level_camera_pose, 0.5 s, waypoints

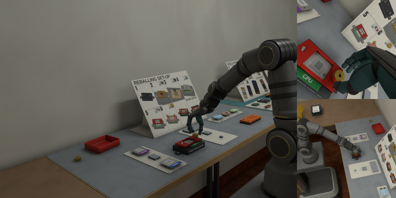R 184 421 1159, 1 100 -1, -66 1 75, 32, tips 13 17 104, 18 62 106, 3 61 105. Base. Camera 487, -1 23 97, 100 5 0
R546605540501600499434501575032t500500500i500500500m500500500 B500500500

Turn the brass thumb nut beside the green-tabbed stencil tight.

R546605540500600500403500477032m500501500
